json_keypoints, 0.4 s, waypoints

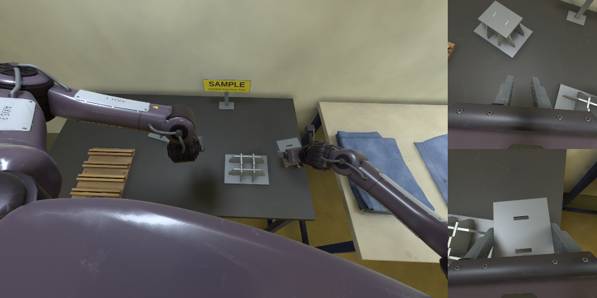R 572 -127 934, 51 26 -82, 47 -88 1, 92. L 435 254 1017, 50 29 -82, 50 -87 0, 30. Base. Camera 120 20 1625, 48 15 -87, 29 -96 0
{"right": {"points": [511.4, -158.5, 1032.1, 546.2, -77.6, 933.3, 598.4, -176.2, 934.0]}, "left": {"points": [374.9, 219.3, 1115.4, 447.0, 232.4, 1017.1, 422.2, 275.7, 1017.4]}, "base": [0.0, 0.0, 0.000]}

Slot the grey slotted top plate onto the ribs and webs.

{"right": {"points": [504.9, -126.5, 1039.6, 504.9, -41.5, 940.8, 587.0, -101.5, 941.5]}, "left": {"points": [375.0, 219.7, 1115.5, 446.9, 232.5, 1017.2, 422.3, 275.8, 1017.4]}, "base": [0.1, -0.1, 0.000]}
